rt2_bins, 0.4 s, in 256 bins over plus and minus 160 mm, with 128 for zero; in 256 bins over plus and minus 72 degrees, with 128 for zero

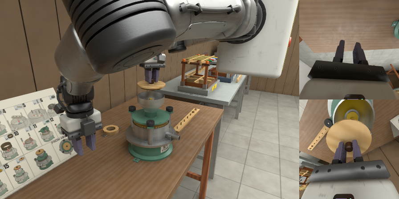R 355 105 309, 2 3 -100, 49 87 3, 21. L 343 481 189, 0 0 -100, -23 -97 0, 26. Base. Camera -71 789 505, 50 -79 -34, -84 -54 1

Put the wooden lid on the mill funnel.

0 113 150 118 128 128 130 255 128 128 128 128 128 128 184 128 128 128
